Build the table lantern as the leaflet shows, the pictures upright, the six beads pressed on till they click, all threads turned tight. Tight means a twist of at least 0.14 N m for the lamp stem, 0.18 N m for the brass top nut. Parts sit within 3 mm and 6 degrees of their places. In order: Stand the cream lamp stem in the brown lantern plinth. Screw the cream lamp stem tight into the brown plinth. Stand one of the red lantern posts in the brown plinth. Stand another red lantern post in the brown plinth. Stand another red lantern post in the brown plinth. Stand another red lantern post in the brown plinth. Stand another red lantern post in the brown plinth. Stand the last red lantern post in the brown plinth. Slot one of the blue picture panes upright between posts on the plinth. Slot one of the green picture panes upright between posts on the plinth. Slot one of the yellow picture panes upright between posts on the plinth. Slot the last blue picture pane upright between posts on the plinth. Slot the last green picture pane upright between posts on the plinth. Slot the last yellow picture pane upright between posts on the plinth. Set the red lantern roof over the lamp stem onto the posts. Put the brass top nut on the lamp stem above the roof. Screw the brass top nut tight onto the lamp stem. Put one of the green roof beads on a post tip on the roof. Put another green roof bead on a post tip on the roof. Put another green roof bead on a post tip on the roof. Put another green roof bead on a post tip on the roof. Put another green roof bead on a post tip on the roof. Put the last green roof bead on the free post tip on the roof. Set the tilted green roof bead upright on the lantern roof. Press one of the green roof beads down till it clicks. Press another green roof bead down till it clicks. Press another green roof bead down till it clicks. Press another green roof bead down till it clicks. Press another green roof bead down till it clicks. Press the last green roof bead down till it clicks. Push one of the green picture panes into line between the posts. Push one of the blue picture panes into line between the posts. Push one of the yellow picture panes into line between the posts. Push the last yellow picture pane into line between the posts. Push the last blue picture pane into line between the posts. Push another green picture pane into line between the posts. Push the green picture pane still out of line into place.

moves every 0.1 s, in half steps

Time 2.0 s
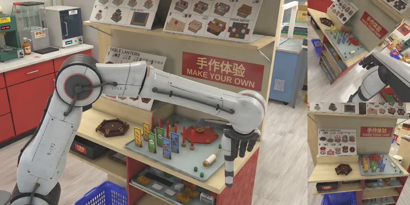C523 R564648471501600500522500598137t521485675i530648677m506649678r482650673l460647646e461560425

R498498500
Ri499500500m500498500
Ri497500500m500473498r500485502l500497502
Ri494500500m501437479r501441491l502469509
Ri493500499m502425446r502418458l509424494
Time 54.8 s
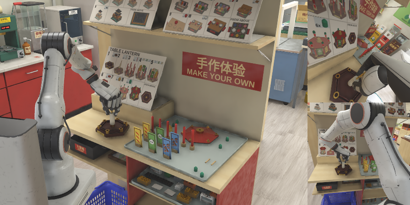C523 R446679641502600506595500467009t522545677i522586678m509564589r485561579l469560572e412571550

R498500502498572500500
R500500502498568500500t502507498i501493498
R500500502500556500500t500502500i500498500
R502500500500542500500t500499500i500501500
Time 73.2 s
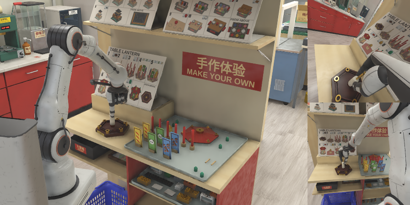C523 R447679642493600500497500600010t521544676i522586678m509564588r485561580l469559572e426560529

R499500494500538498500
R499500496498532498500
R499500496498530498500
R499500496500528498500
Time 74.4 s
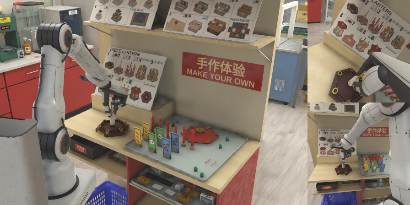C523 R447679641495600504558500581009t521545676i522586678m509564588r485561580l469559572e419558525

R499500496498548498500
R499500496498560498500
R499500496498570498500
R499500496498576498500
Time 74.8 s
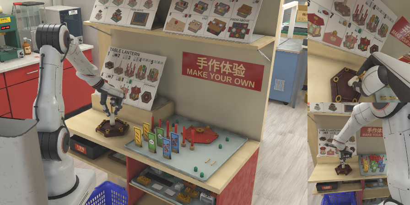C523 R447679641497600506589500546010t522544676i522586678m509564588r485561580l469559572e416560529

R498500498498576498500
R496500497498572498500
R496500497498570500500
R498500500498570500500
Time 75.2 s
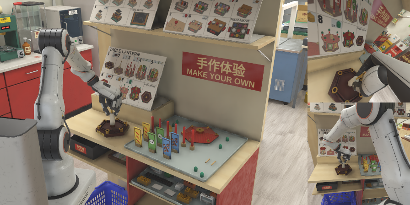C523 R446679640500600506600500492010t521544676i522585678m509564588r485561580l469559572e413566541

R498500500498568500500
R498500500498568500500
R498500500498570500500t504512497
R498500500498570500500t503511498i501490497
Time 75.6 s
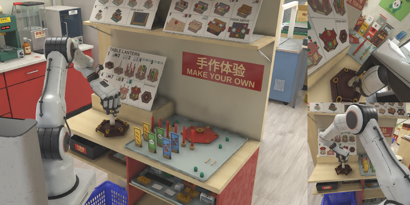C523 R446679640504600505582500443010t521544676i522585678m509564588r485561580l469559572e413576555

R498500500500564500500t502505499i501495499
R500500500500550502500t499500500i501500500
R500500500500532502500t500498500i500501500
Rt500498500
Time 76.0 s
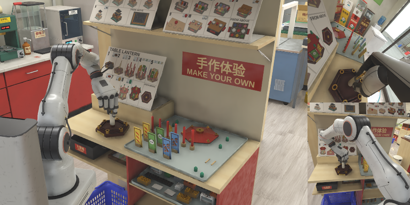C523 R446679641505600504560500420012t520543677i522588679m509564588r485561580l469559572e415585563

Rt501497500i499501500
Rt500496500i499503500
Rt500492500i499511499m500498507r501497504l501498505
Rt500495500i499509499m500499506r501496506l500498504
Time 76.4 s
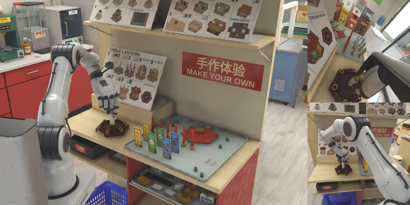C523 R446680641505600503560500420022t521536677i521595678m509563593r486559582l469558575e415585564

Rt501498500m500499510r500498508l501498508
Ri500501500r500499505
R503498496500494500500i500499500m499501505l500500504
R503498496500480500500m500500503r500500503l500500503
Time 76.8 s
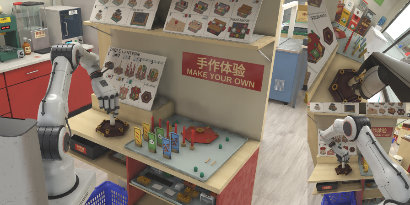C523 R446680641504600503563500423024t521536677i521598678m509563600r486557589l469556582e415585563

R501498496500460500500m500500503r500500503
R501496496500442500500m500500503r500500503
R503496496500428500500i500499500m500500503r500500503l501499501
R505496497502418500500l501499501
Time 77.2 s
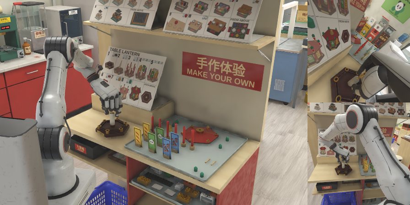C523 R446680641502600504592500460023t521536677i521598678m509562604r486557593l470556584e413575554

R503498496502414500500m500500502
R503498496502412500500
R502496498502414500500
R502496498502412500500
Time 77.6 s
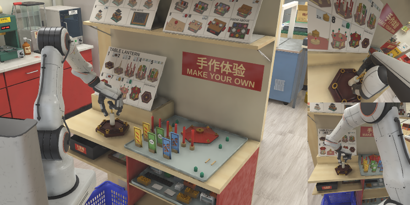C523 R446680641499600504596500526023t521536677i521598678m509562605r486557594l470555585e413564538

R502498498502416500500
R503498496502420502500
R503496496504428503500
R504496499504446503500
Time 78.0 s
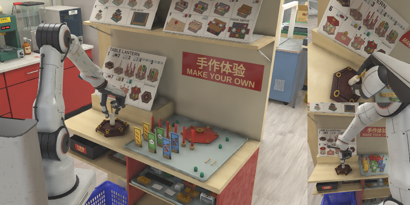C523 R446680641496600503566500575023t521536677i521598678m509562605r486557594l470555585e417559527

R502496498502458502500
R502496500502464502500
R502496498502470500500
R502498498502476500500
